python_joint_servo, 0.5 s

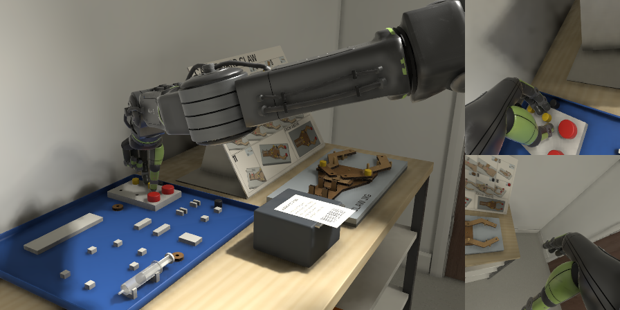R joints 115 46 -76 128 -93 99 -100, 380 -138 362, 0 0 -100, 100 0 0, 96, tips 15 -12 123, 21 106 124, 4 106 125, -13 107 122, -28 104 102. L joints 51 65 -59 62 84 -38 -8, 558 541 33, 5 0 -100, -100 -3 -5, 20, tips 15 -29 124, 24 -63 126, 6 -64 125, -10 -40 66, -22 -39 59. Torso joints 417. Base. Camera -465 675 450, 90 -28 -33, -29 -96 0
right.servo_j([2.014, 0.810, -1.322, 2.234, -1.620, 1.736, -1.740])
right.gripper.move(0.096)
right.move_thumb(0.015, -0.012, 0.123)
right.move_index(0.021, 0.106, 0.124)
right.move_middle(0.004, 0.106, 0.125)
right.move_ring(-0.013, 0.107, 0.122)
right.move_little(-0.028, 0.104, 0.102)
left.servo_j([0.884, 1.141, -1.034, 1.082, 1.467, -0.662, -0.134])
left.gripper.move(0.020)
left.move_thumb(0.015, -0.029, 0.124)
left.move_index(0.024, -0.063, 0.126)
left.move_middle(0.006, -0.064, 0.125)
left.move_ring(-0.010, -0.040, 0.066)
left.move_little(-0.022, -0.039, 0.059)
torso.move(0.417)
base.move(0.000, 0.000, 0.000)

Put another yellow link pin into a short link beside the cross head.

right.servo_j([2.014, 0.811, -1.321, 2.235, -1.619, 1.737, -1.740])
left.servo_j([0.892, 1.146, -1.032, 1.090, 1.462, -0.672, -0.129])
left.gripper.move(0.000)
left.move_thumb(0.015, -0.035, 0.124)
left.move_index(0.024, -0.052, 0.125)
left.move_middle(0.006, -0.054, 0.125)
left.move_ring(-0.011, -0.040, 0.066)
left.move_little(-0.021, -0.039, 0.059)
